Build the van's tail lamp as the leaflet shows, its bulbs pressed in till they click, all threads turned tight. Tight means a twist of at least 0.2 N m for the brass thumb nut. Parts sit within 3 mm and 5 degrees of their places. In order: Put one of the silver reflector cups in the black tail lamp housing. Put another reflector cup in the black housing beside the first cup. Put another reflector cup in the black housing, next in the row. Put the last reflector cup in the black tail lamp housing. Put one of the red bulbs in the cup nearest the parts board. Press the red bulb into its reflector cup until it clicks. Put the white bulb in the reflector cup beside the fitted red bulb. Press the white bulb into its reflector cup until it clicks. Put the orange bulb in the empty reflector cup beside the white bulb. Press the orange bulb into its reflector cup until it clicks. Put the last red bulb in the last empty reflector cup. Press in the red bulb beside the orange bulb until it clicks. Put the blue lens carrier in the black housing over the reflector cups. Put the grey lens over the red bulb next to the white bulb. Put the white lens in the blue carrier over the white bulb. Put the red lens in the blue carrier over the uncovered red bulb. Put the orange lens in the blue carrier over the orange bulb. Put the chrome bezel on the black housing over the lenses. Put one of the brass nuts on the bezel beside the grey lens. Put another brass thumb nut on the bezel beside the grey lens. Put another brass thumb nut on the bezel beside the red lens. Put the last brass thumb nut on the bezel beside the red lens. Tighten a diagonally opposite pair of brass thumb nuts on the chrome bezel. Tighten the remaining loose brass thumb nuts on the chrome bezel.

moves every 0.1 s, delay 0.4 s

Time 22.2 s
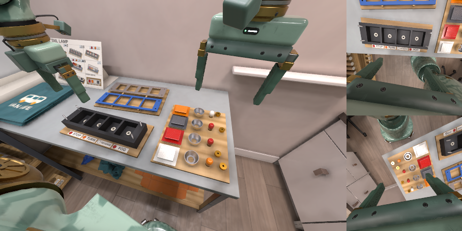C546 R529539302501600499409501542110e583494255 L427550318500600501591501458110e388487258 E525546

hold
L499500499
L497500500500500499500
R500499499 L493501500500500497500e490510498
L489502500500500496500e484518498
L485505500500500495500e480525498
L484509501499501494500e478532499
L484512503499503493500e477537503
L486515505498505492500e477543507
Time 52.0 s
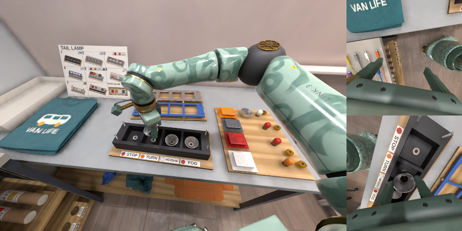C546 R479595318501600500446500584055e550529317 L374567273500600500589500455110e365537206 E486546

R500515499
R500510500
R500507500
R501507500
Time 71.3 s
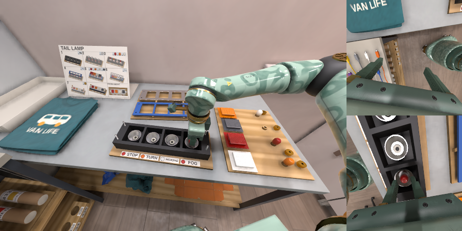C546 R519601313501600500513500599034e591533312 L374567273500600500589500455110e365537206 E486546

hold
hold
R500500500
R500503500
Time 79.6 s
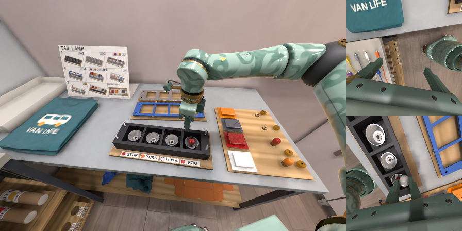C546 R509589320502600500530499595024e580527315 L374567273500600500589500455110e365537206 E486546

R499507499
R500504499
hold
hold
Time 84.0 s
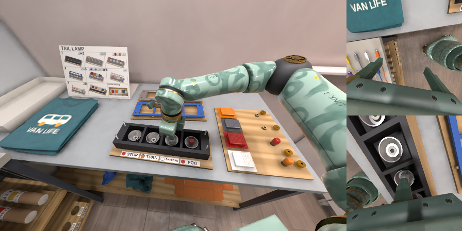C546 R499603316500600501530499595000e571536319 L374567274500600500589500455110e365537207 E486546

R500502500
R500490500
R500484500
R501485499500500500500
R501492499
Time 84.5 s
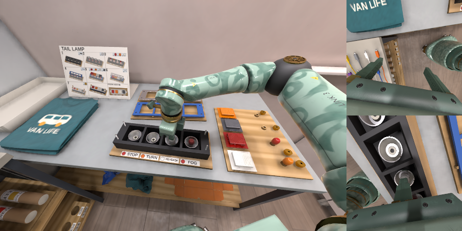C546 R499603316501600501530499595000e570536318 L374567273500600500589500455110e365537207 E486546

hold
hold
hold
B500501499
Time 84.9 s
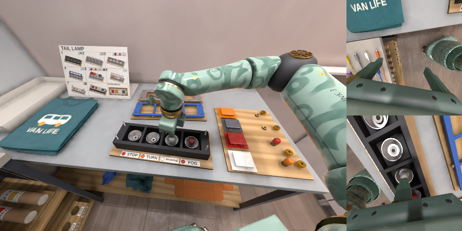C546 R499598316501600500530499595000e571533318 L374567273500600500589500455110e365537206 E486546

R500500500 B503507493
B507518483
B512530471
B517540461
B521549453
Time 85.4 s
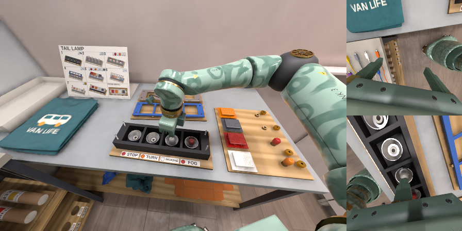C546 R499598316501600500530499595000e570533318 L374567273500600500589500455110e364537207 E486546

B523554448
B524556446
B524555447
B522551451
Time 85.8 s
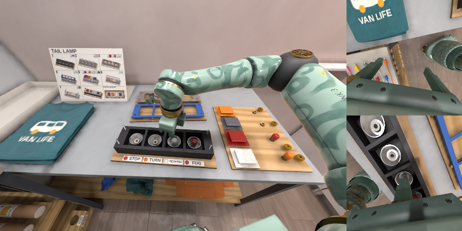C546 R499598316501600500530499595000e570533317 L374567273500600500589500455110e362537210 E486546

B518543458
B514534467
B509522479
B504509491
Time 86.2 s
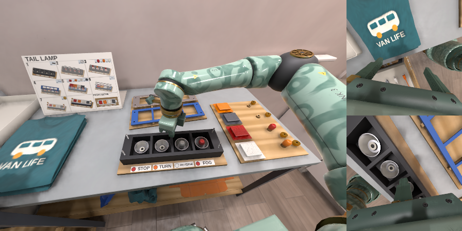C546 R499598316501600500530499595000e570533317 L374567273500600500589500455110e363537209 E486546

hold
hold
hold
hold
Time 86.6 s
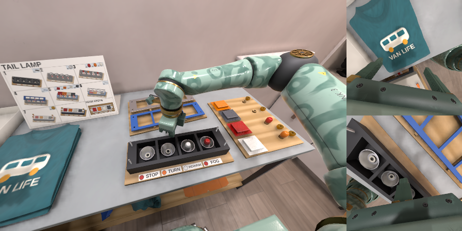C546 R499598316501600500530499595000e571533318 L374568273500600500589500455110e366537206 E486546

hold
hold
R511490500500500500540
R523483501
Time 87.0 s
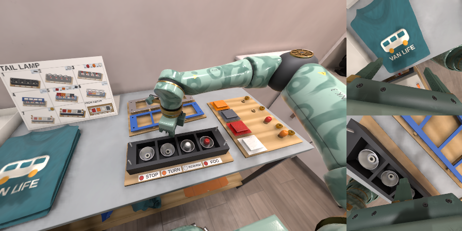C546 R499598316501600500530499595000e571533318 L374567273500600500589500455110e365537206 E486546

R540486503
R553494504500501500500
R560499504
R561499504
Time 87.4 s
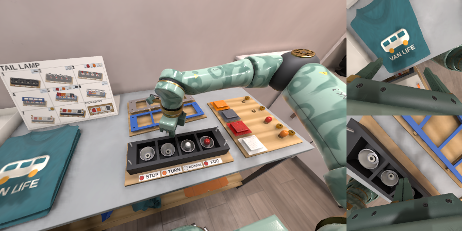C546 R502595316501600500530499595031e576531317 L374567273500600500589500455110e366537206 E486546

R560500504500501499500
R560500504
R560500504
R560500504500501499500
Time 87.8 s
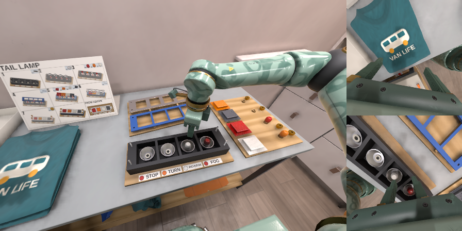C546 R525593318500600500531500595040e600530307 L374567273500600500589500455110e365537206 E486546

R561500504
R561500504500501499500
R560500504
R560500505499501499500
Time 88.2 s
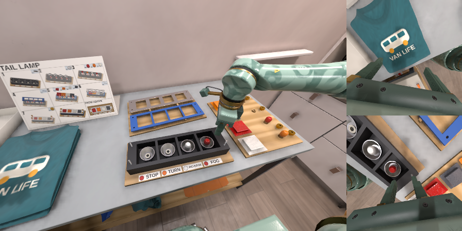C546 R550593320500600500532500595040e620533291 L374567273500600500589500455110e365537206 E486546

R561500505
R561500505500501499500
R561499505
R561500504500501499500
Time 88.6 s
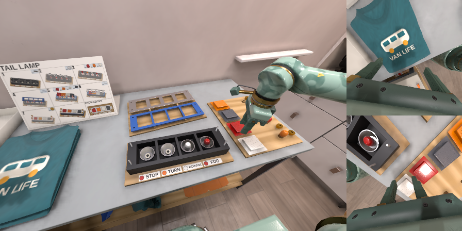C546 R579593323500600500534500594040e632539272 L374567273500600500589500455110e365537206 E486546

R561502504e503508481
R557505504500501499500e501508488
R545512504
R531517502
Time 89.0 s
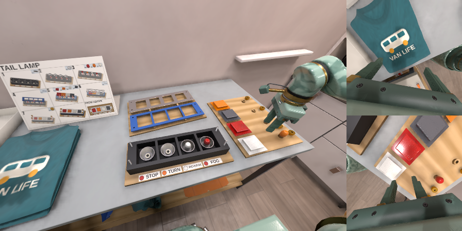C546 R602593325500600500534500594040e636543259 L374567273500600500589500455110e365537206 E486546

R517516501
R506511501
R501506500
R501503500
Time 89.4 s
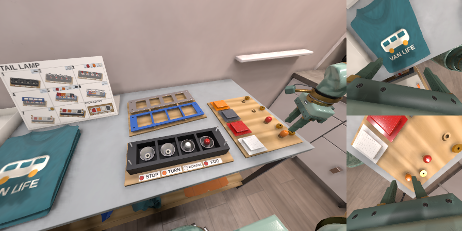C546 R623596326499600499535501593040e637545255 L374567273500600500589500455110e365537206 E486546

hold
R500500500
hold
R500500499
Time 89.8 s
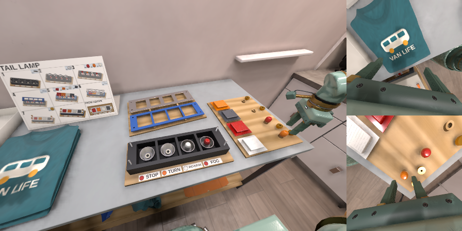C546 R626601327500600499535500593040e637545255 L374567273500600500589500455110e365537206 E486546

R500502499
R499510500
R497519501
R497518501
R499511500500500499479
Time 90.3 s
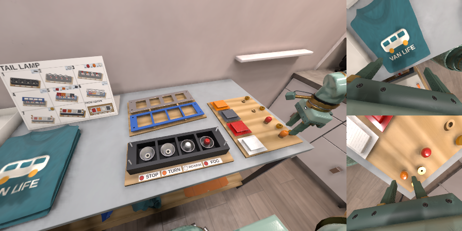C546 R626601327500600499536500593040e637545255 L374567273500600500589500455110e365537206 E486546

R500505499
R500501500500500500500
hold
R500500500
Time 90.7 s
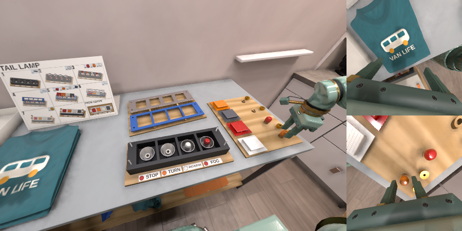C546 R625608327501600499536500593032e637545256 L374567273500600500589500455110e365537206 E486546

R500494500500500500493
R500486500500500500504
R500475499
R498467499
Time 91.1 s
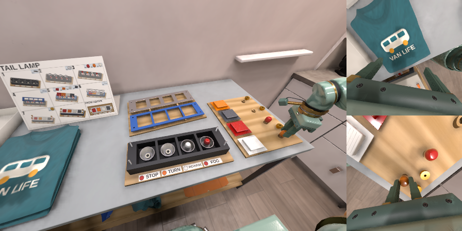C546 R625608327501600499536501593024e637545256 L374567273500600500589500455110e365537206 E486546

R484464498
R467466496e498498507
R453477495e497498511
R444490495500499500500e497495514
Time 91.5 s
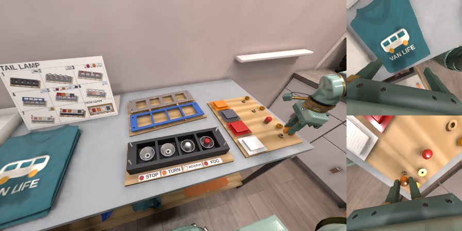C546 R625599327501600499536500593024e637544255 L374567273500600500589500455110e365537206 E486546

R441498494e495493519
R440500492
R440500492
R440500492500499501500
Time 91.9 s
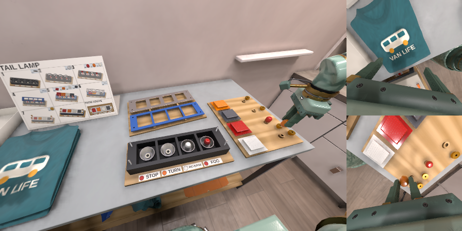C546 R606589325502600500535500594024e636543260 L374567273500600500589500455110e365537206 E486546

R440500491
R440500491500499502500e480483538
R440500490
R440500490
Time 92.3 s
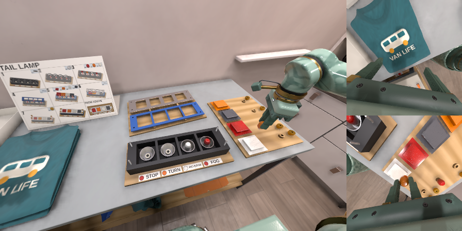C546 R581588321503600500534499594024e632538272 L374567273500600500589500455110e365537206 E486546

R440501489500499501500
R440500489
R440500488
R440500488499499501500
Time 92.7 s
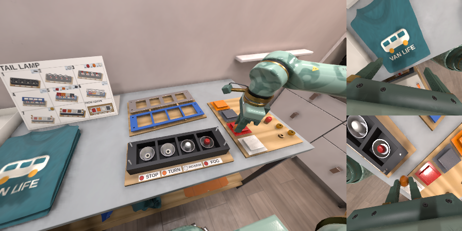C546 R555589317502600500533499594024e621532289 L374567273500600500589500455110e365537206 E486546

R440500488
R440500487
R441501486
R443501487500499501500
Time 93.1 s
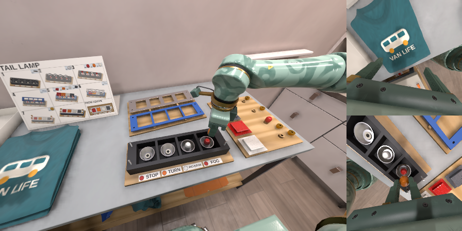C546 R530589313502600500532499595024e601529306 L374567273500600500589500455110e365537206 E486546

R453506489
R466510492
R481511495
R493509498
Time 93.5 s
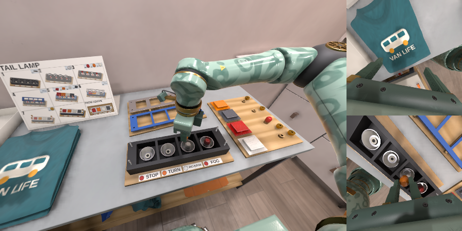C546 R505589307502600500531499595024e576529316 L374567273500600500589500455110e365537206 E486546

R499507499
R501504499
hold
R500500500
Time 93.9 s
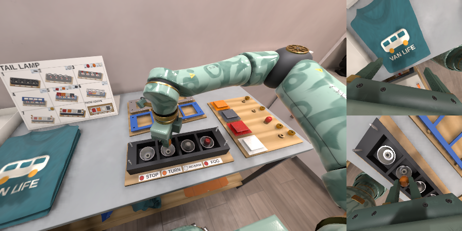C546 R495593305502600500531499595024e566532318 L374567273500600500589500455110e365537206 E486546

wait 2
R500511500
R500521500500500501500
R500522500
R501518500
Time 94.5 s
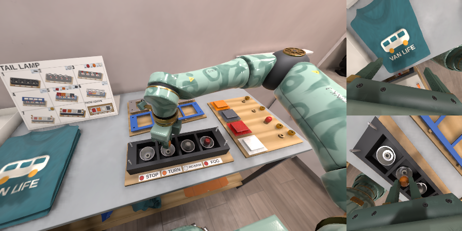C546 R495594305501600500531500595024e566532318 L374567273500600500589500455110e365537206 E486546

R501512500
R500507499
R500504499
hold
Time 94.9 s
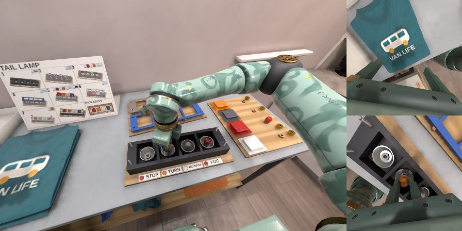C546 R495602305501600500531500595024e566538318 L374567273500600500589500455110e365537206 E486546

hold
hold
R500499500500500500510
hold
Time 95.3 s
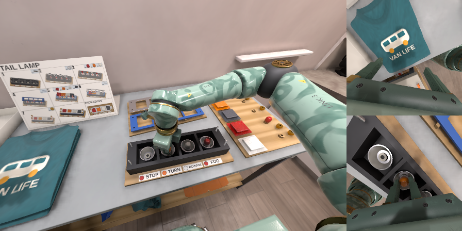C546 R495605305501600500531500595024e566539319 L374567273500600500589500455110e365537206 E486546

hold
hold
R500496499
R500490499
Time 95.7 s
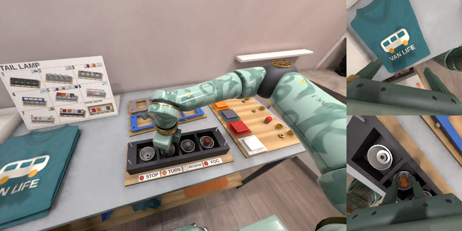C546 R495605305501600500531500595034e566539319 L374567273500600500589500455110e365537206 E486546

R501487499
R501490500
R500494500
hold
hold
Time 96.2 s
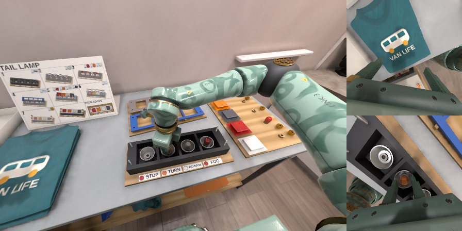C546 R495602305501600500531500595034e566537319 L374567273500600500589500455110e365537206 E486546

R501500500500500500466
hold
hold
R500499499
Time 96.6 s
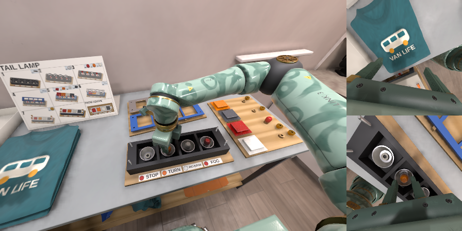C546 R495601305501600500531500595034e566536318 L374567273500600500589500455110e365537206 E486546

R500500499
R500502499
R500505500
R500507500
R500506499
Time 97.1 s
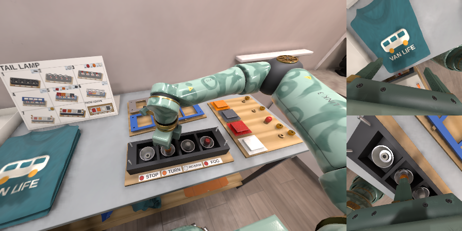C546 R495601305501600500531500595000e566536318 L374567273500600500589500455110e365537206 E486546

R500503499
hold
hold
R501507499
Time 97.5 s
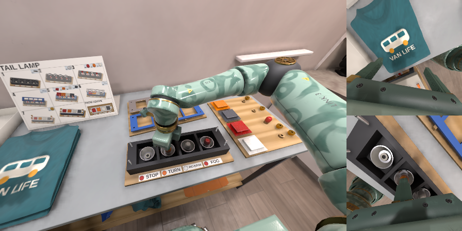C546 R495603305501600500531500595000e566538319 L374567273500600500589500455110e365537206 E486546

R501510499
R501513499500500500500
R501515500
R501515499
R500500501500500500510
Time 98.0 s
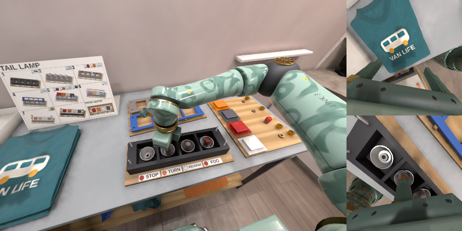C546 R495603305500600500531499595000e566538319 L374567273500600500589500455110e365537207 E486546

R500500501500500500505
hold
hold
hold
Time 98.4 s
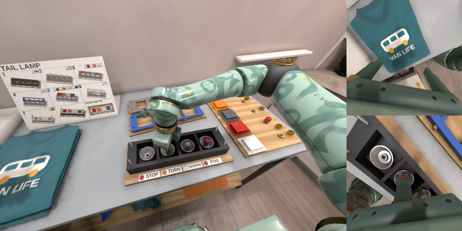C546 R495603305500600501531499595000e565538319 L374567274500600500589500455110e365537207 E486546

R503484500
R510470501500500500540
R529473508
R549486515
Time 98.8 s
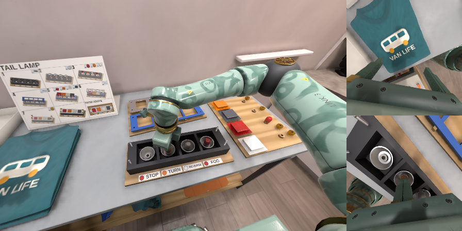C546 R495603305500600501531499595000e566538319 L374567273500600500589500455110e365537206 E486546

R559494520500501500500
R561498520
R560500519499501499500
R561500519
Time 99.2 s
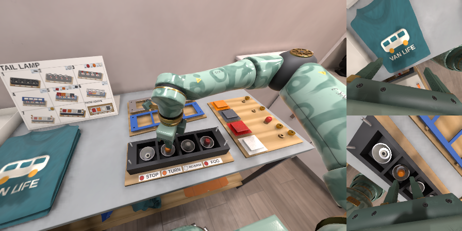C546 R504594308500600501531499595040e579531316 L374567273500600500589500455110e366537206 E486546

R561500520500501499500
R562500521
R561500521
R560501520500501498500
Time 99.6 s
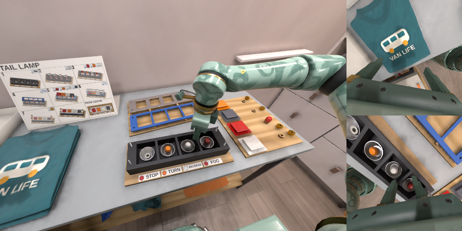C546 R529593317500600500532500595040e604531305 L374567273500600500589500455110e365537206 E486546

R560501520
R561500520500501499500
R562500521
R562500521
